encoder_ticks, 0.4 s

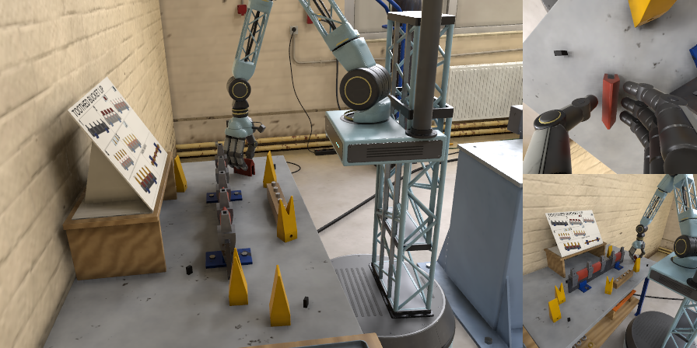R joints 35 30 18 136 -29 18 -45, 479 -144 53, 0 0 -100, 60 80 0, 40, tips 0 -33 176, 30 31 178, 0 30 178, -30 30 178. Torso joints 462. Camera 425 1503 660, -1 -93 -37, -100 2 -4
2445,2385,2252,3591,1721,2257,1537,40,0,-33,176,30,31,178,0,30,178,-30,30,178,462

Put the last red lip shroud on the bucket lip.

2428,2398,2232,3593,1710,2233,1553,40,0,-34,176,30,31,178,0,30,178,-30,30,178,462
